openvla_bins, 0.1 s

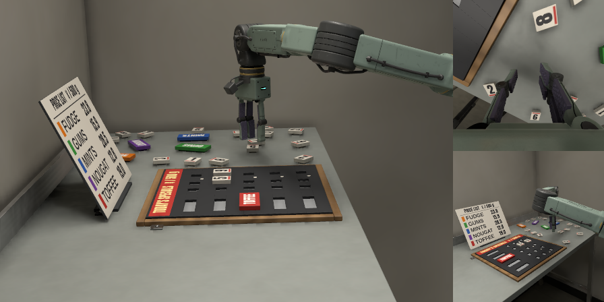R 71 -45 1942, 4 97 23, -62 -16 77, 42. Base. Camera 485, -4 -97 -23

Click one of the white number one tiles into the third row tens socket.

129 124 148 129 139 131 89 128 128 128
